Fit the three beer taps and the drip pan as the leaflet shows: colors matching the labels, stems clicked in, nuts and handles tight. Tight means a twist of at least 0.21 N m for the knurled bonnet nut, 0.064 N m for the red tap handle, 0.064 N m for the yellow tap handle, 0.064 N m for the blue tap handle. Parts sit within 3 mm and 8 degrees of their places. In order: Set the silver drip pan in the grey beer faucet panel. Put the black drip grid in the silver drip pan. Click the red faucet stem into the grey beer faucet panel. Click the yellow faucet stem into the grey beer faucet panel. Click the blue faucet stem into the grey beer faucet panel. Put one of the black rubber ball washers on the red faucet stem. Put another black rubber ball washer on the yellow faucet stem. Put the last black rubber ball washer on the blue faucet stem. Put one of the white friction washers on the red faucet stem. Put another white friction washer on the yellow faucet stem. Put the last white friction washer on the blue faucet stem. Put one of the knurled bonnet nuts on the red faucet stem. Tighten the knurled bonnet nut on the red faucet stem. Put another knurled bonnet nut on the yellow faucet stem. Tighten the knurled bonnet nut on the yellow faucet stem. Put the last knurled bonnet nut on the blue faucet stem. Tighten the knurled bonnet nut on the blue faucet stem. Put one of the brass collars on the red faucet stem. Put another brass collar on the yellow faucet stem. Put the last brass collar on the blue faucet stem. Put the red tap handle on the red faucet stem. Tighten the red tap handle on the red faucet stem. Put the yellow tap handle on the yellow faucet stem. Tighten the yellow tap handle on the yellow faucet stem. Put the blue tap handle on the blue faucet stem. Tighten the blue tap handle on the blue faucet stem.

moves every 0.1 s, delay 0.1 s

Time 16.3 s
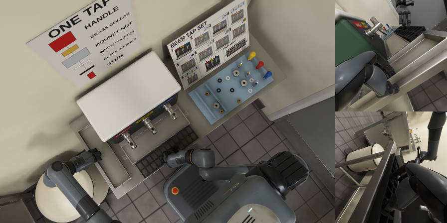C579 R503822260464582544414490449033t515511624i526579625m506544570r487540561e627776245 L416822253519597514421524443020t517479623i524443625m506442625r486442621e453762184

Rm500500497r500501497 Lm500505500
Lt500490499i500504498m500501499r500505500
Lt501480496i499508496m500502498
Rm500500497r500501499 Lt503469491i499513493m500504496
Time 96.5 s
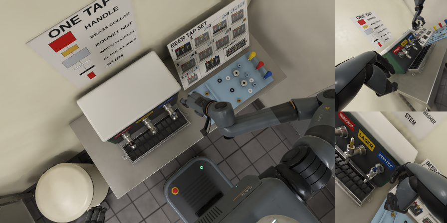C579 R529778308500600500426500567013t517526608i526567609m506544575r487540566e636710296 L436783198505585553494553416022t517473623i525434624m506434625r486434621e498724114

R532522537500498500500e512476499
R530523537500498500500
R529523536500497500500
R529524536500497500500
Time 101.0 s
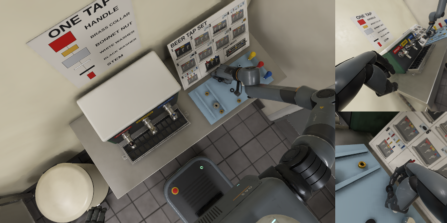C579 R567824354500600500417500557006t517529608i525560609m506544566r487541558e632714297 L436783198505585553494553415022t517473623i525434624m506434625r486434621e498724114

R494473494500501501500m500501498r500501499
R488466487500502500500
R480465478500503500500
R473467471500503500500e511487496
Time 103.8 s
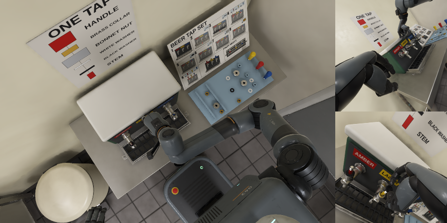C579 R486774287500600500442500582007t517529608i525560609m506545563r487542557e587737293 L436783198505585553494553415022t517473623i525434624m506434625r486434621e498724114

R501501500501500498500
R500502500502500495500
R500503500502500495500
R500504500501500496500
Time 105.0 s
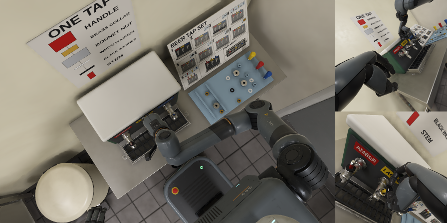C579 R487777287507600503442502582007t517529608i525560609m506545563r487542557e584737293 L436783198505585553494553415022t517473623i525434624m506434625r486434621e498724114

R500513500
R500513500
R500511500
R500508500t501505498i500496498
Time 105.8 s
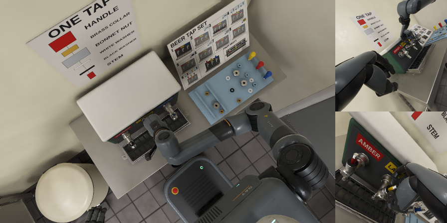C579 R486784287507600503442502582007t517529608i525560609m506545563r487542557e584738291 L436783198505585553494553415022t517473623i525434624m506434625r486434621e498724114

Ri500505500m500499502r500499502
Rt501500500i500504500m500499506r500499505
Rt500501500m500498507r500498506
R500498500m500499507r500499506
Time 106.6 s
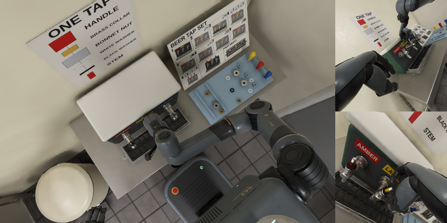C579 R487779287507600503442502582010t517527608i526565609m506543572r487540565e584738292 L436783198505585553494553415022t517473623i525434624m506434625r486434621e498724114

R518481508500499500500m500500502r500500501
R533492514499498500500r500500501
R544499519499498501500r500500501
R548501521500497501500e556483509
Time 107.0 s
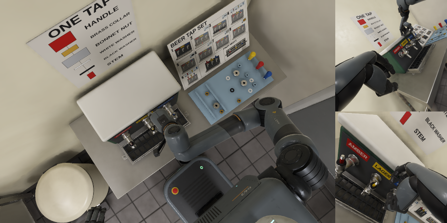C579 R496772291507600502441502581013t517526608i526567609m506544574r487540566e592735295 L435783198505585553494553416022t517473623i525434624m506434625r486434621e498724114

R548502521500497501500e557477507
R547503521499498501500e557473503
R547505522499498500500m500500501e556468499
R546507522500498500500e552464496
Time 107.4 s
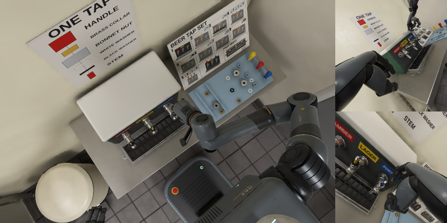C579 R518773300504600502438501578013t517526608i526568609m506544574r487540566e617726297 L436783198505585553494553416022t517473623i525434624m506434625r486434621e498724114

R545510523500498501500e547459495
R544513524499498501500
R543515525499498501500
R542518526500498501500
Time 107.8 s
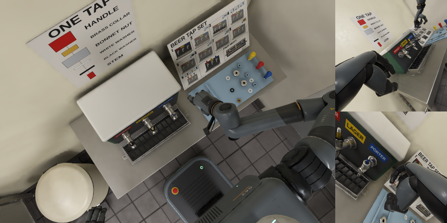C579 R537778310503600501435501576014t517525608i526568609m506544575r487540566e638709295 L436783198505585553494553416022t517473623i525434624m506434625r486434621e498724114

R541521526500498501500
R539523526500498501500
R538524527500498501500
R537525527499498500500
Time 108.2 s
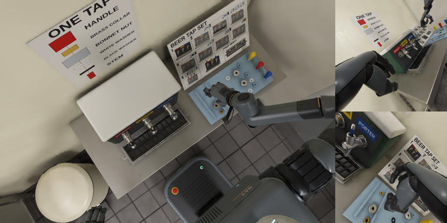C579 R555787321502600501433500574014t517525608i526568609m506544575r487540566e647694291 L436783198505585553494553416022t517473623i525434624m506434625r486434621e498724114

R536527527499498500500e505496495
R536527527500498501500
R536527527500498501500
R535528526500498501500
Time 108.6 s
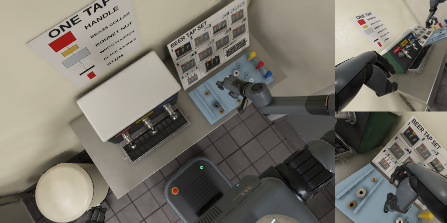C579 R571799333501600500430500572014t517525608i526568609m506544575r487540566e650692288 L436783198505585553494553415022t517473623i525434624m506434625r486434621e498724114

R528532521
R521534515500499500500
R511528509
R504520504500500500500
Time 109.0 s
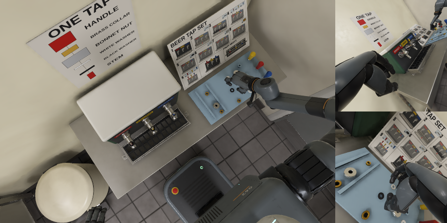C579 R582812341500600500429500570014t517525608i526568609m506544575r487540566e650703283 L436783198504585553494553415022t517473623i525434624m506434625r486434621e498724114

R500510500
R500503500
hold
hold
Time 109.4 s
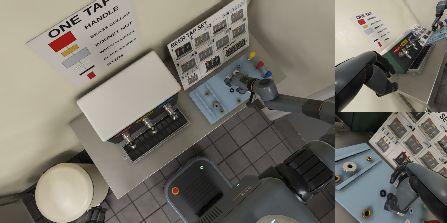C579 R583816341500600500429500570014t517525608i526568609m506544575r487540566e649708282 L436783198505585553494553415022t517473623i525434624m506434625r486434621e498724114

hold
hold
R500507500
R500515500
R500517500
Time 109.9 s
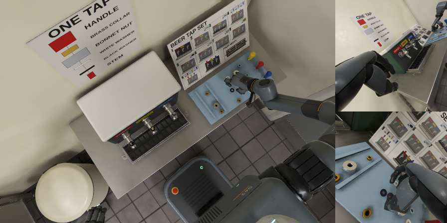C579 R583819341500600500429500570014t517525608i526568609m506544575r487540566e648709282 L436783198505585553494553415022t517473623i525434624m506434625r486434621e498724114

R500515500
R500514500
R500511499
R500506499
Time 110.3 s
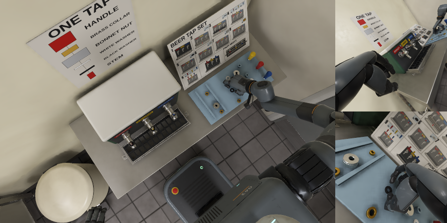C579 R583825341500600500429500570014t517525608i526568609m506544575r487540566e646716280 L436783198504585553494553415022t517473623i525434624m506434625r486434621e498724114

hold
hold
Rt501503500i500497500
Rt500505500i499495500
Ri499495500
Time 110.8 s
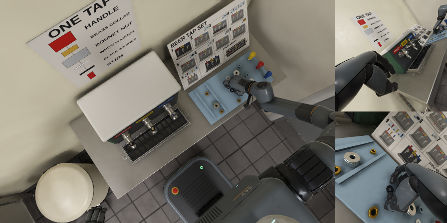C579 R583826341500600500429500570011t517527608i526566609m506544575r487540566e645717280 L436783198505585553494553415022t517473623i525434624m506434625r486434621e498724114

Ri500495500
Ri499495500
Rt500497500i500499500
R500501500t501500499i500498498m500500499r500500499
Rt501502498i500497498m500500497r500500497
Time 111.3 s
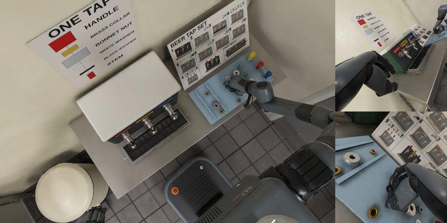C579 R583826341500600500429500570007t517529608i525561610m506544575r487540566e645717280 L436783198505585553494553415022t517473623i525434624m506434625r486434621e498724114

Rt501502499
Rt501503499i500496499m500500497r500500497
Rt501504499i500495498m500500497r500500497
Rt500504499m500500497
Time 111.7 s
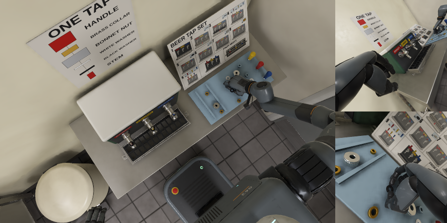C579 R583826341500600500429500570007t517529607i525560609m506544572r487540563e645717280 L436783198504585553494553415022t517473623i525434624m506434625r486434621e498724114

Rm500500497r500500497
R500500500t501505498i500495498m500500497
R500496500t501505498i500494498m500500497r500501497
R500491500i500495498m500500497
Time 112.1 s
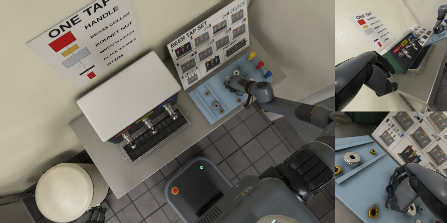C579 R583826341500600500429500570007t517529608i525560609m506544568r487540560e645717280 L436783198505585553494553415022t517473623i525434624m506434625r486434621e498724114

R500486501m500500497r500501498
R499481500
R492473496500501500500
R483467490m500501499r500501499
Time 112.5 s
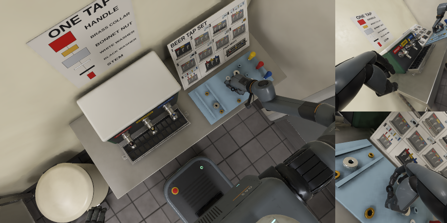C579 R582820341500600500429500570007t517529608i525560609m506544565r487542557e647712281 L436783198505585553494553415022t517473623i525434624m506434625r486434621e498724114

R472468484500502500500
R464471479500503500500e497480515
R460473477500503500500
R460473477500503500500
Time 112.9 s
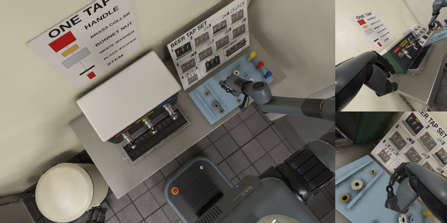C579 R571807335500600500431500572007t517529608i525560609m506545564r486542556e649701286 L436783198504585553494553415022t517473623i525434624m506434625r486434621e498724114

R460473477499503500500
R460473477500502500500
R460473477500502500500
R460473477500503500500e486512510
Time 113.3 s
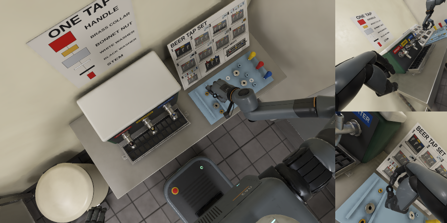C579 R553795325500600500434500575007t517529608i525560609m506545564r486542556e645700291 L436783198504585553494553415022t517473623i525434624m506434625r486434621e498724114

R460472477500503500500
R459473477500503500500
R460473477499503500500
R460473477499503500500
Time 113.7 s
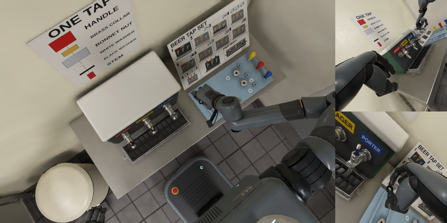C579 R536783315500600500438500578007t517529608i525560609m506545564r486542556e638708295 L436783198504585553494553415022t517473623i525434624m506434625r486434621e498724114

R461474477500503500500
R463477479e462525508
R467487484500502500500e464520507
R472498490
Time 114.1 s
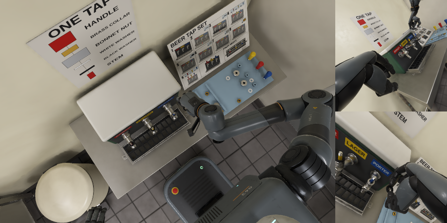C579 R519772305500600500441500581007t517529608i525560609m506545564r486542556e624720298 L436783198504585553494553415022t517473623i525434624m506434625r486434621e498724114

R479506494
R486510497
R493507500t500502499i500496498r500500501
Ri500497498m500500502r500500502
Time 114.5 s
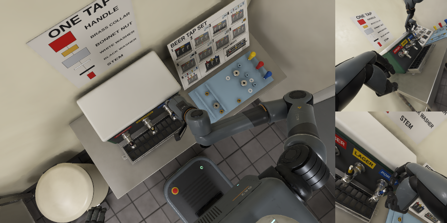C579 R509773302500600500442500581007t517529608i525560609m506545564r486542556e613727299 L435783198505585553494553415022t517473623i525434624m506434625r486434621e498724114

Rm500499503r500499503
Rm500499503
Rm500500503r500499502
R501502499
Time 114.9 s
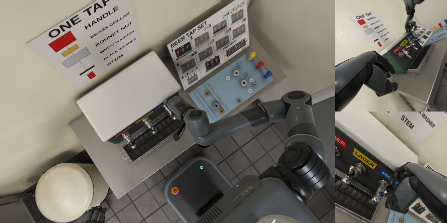C579 R508774303500600500442500581007t517529608i525560609m506544566r487542559e613727299 L436783198505585553494553415022t517473623i525434624m506434625r486434621e498724114

R501504499
R501505500
R500505500
R500506500
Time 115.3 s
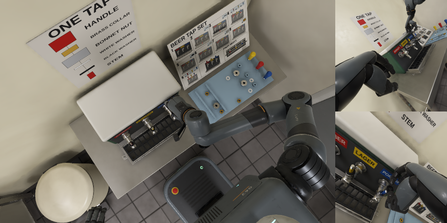C579 R509775302500600500442500581007t517529608i525560609m506544568r487541560e613727298 L436783198505585553494553415022t517473623i525434624m506434625r486434621e498724114

R500505500
hold
hold
hold
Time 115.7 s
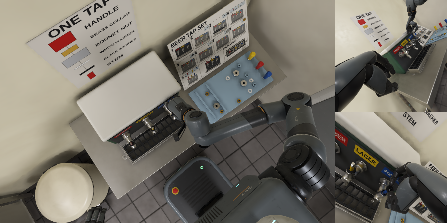C579 R509777302500600500442500581007t517529608i525560609m506544568r487541560e613728298 L436783198505585553494553415022t517473623i525434624m506434625r486434621e498724114

R500505500
R500509500
R500512500
R500514500
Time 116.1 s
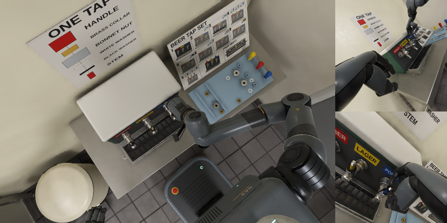C579 R509780302500600500442500581007t517529608i525560609m506544568r487541560e613728297 L436783198505585553494553415022t517473623i525434624m506434625r486434621e498724114

R500512500
R500508500t500501500i500498499
Ri500499500
Rt500499500i500501500
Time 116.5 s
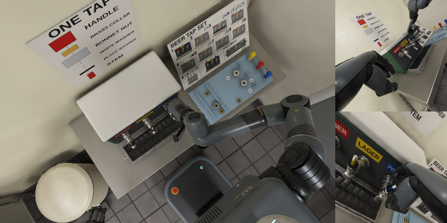C579 R509784302500600500442500581007t517529608i525560609m506544568r487541560e613730296 L436783198505585553494553415022t517473623i525434624m506434625r486434621e498724114

Rt500498500i500502500
Rt500497500i500503500
Rt500499500i500504500m500500502r500500502
R501499500t500501500m500499504r500499504
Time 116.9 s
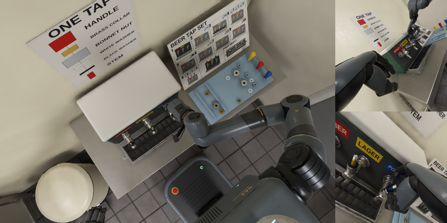C579 R509784302500600500442500581010t517527608i525563609m506544568r487541560e613730296 L436783198505585553494553415022t517473623i525434624m506434625r486434621e498724114

R501491500m500499505r500499505
R500483500m500500504e500494506
R501475500r500500502e500492508
R505474502t500498500i500502500r500500501e504491507
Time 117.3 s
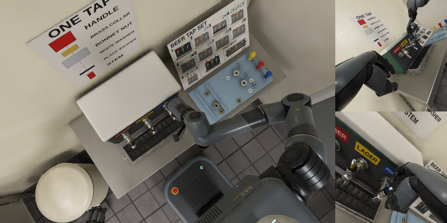C579 R509779302500600500442500581010t517528608i526565609m506544574r487540565e613728297 L436783198505585553494553415022t517473623i525434624m506434625r486434621e498724114

R517487508m500500501r500500501e518487503
R531504515e532481499
R541514519e540476495
R544517521e540472493
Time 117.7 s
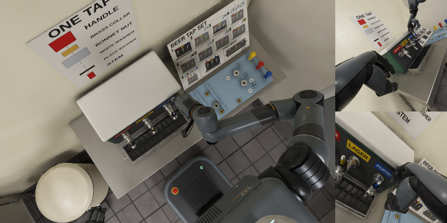C579 R518776307500600500442500581013t517526608i526567609m506544575r487540566e621723298 L435783198505585553494553415022t517473623i525434624m506434625r486434621e498724114

R544518522e537470492
R543519523e532469493
R541519525e525470494
R539519527
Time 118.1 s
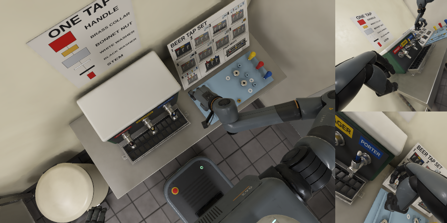C579 R537784316500600500442500581013t517526608i526567609m506544575r487540566e637710295 L436783198505585553494553416022t517473623i525434624m506434625r486434621e498724114

R538519529
R537519531
R535519533
R534520535
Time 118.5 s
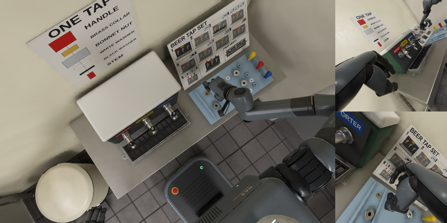C579 R554792329500600500442500581013t517526608i526567609m506544575r487540566e644700292 L436783198505585553494553415022t517473623i525434624m506434625r486434621e498724114

R532520536e502496499
R531519537e499500501
R530519537
R529521536
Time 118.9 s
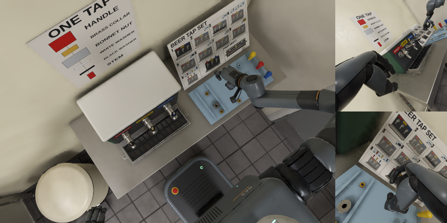C579 R568801345500600499442500581013t517526608i526567609m506544575r487540566e645698292 L436783198505585553494553415022t517473623i525434624m506434625r486434621e498724114

R525525530 L500500500
R519529522
R510526512
R503519505
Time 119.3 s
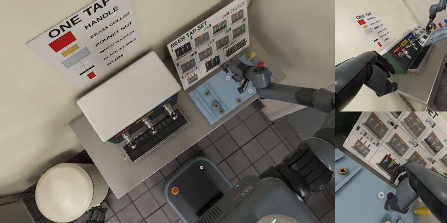C579 R578812356500600499442500581013t517526608i526567609m506544575r487540566e643705291 L436783198504585553494553415022t517473623i525434624m506434625r486434621e498724114

R500510501
hold
hold
R501508500
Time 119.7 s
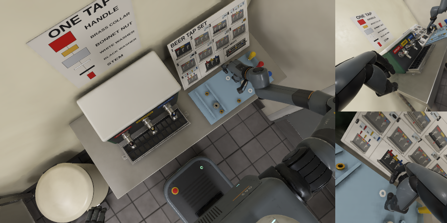C579 R578816357500600500442500581013t517526608i526567609m506544575r487540566e641710290 L436783198505585553494553415022t517473623i525434624m506434625r486434621e498724114

R501517500
R500519499
R499516500
R500513500
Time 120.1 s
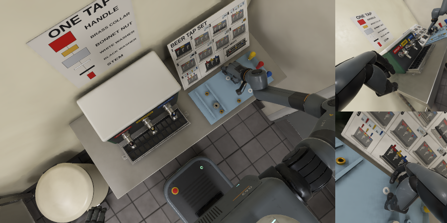C579 R579822357500600500442500581013t517526608i526567609m506544575r487540566e639715289 L436783198504585553494553415022t517473623i525434624m506434625r486434621e498724114

R500511500
R500507499
hold
R500501500500500499500t501499500
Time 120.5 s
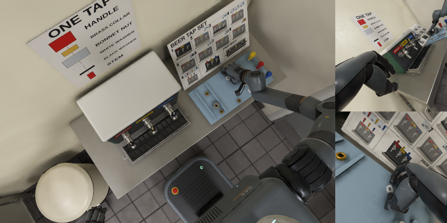C579 R579826357499600500442500582013t517526607i526567609m506544575r487540566e637719288 L436783198505585553494553415022t517473623i525434624m506434625r486434621e498724114

R500501500t501502500i500497500
Rt500505500i499495500
hold
Ri500495500
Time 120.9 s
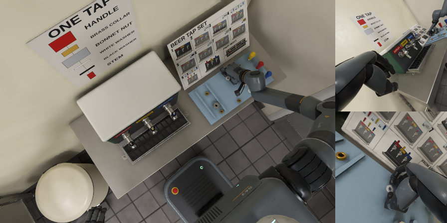C579 R578826357500600500442500582008t517529607i525563609m506544575r487540566e637719288 L436783198505585553494553415022t517473623i525434624m506434625r486434621e498724114

Ri499495500
Rt500497500i500499500
Rt501500499i500498499m500500499r500500499
Rt501503498i500497498m500500497r500500497
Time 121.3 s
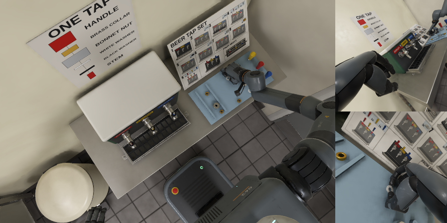C579 R579826357500600500442500582007t517529607i525560609m506544575r487540566e637719288 L436783198505585553494553415022t517473623i525434624m506434625r486434621e498724114

Rt501504499i500496498
Rm500500497r500500497
Rt500504499m500500497r500500497
Rm500500497r500500497
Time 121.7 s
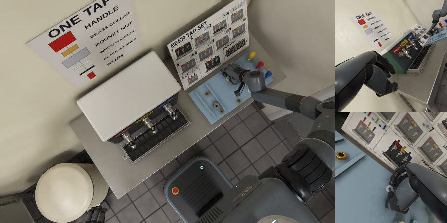C579 R579826357500600500442500582006t517529607i525560608m506544571r487540563e637719288 L436783198505585553494553415022t517473623i525434624m506434625r486434621e498724114

Rm500500497r500500497
R500500500i499495498m500500497r500500497
R500496500t500505499m500500497
R500491500i500494498m500500497r500501498
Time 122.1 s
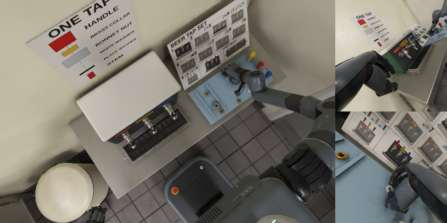C579 R579826356500600500442501582006t517529607i525560608m506544567r487540559e637719288 L436783198505585553494553415022t517473623i525434624m506434625r486434621e498724114

R500486501t501506498m500500497
R499481500
R493473494m500501498r500501499
R485466487
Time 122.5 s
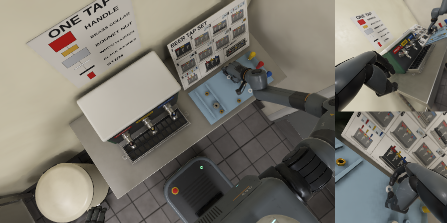C579 R578819356500600500442500582006t517529608i525559609m506544564r487541558e640714289 L436783198505585553494553415022t517473623i525434624m506434625r486434621e498724114

R476467478e509473506
R469471472e504480506
R466472469e502486505
R465472469e500489505
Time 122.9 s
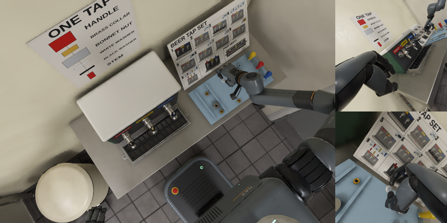C579 R567805346500600500442500582006t517529608i525559609m506545563r487542557e643704292 L436783198504585553494553415022t517473623i525434624m506434625r486434621e498724114

R465473469e497493506
R466473469e496496506
R466473469e494501506
R465474469500500500500e491507506
